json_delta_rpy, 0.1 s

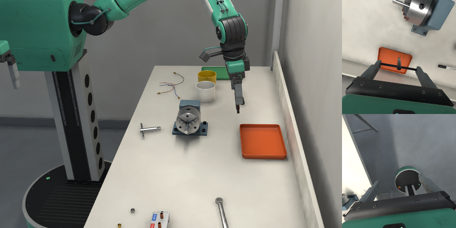R 569 101 303, 0 0 -100, 0 -100 0, 110. L 360 778 183, 0 11 -99, -99 -13 -1, 99. Camera 1511 750 756, -86 -14 -49, -13 99 -5

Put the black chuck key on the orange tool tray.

{"left": {"position": {"x": 1.4, "y": 22.3, "z": -11.5}, "rotation": {"roll": 2.9, "pitch": 0.2, "yaw": -1.2}, "grip": 0.81}}
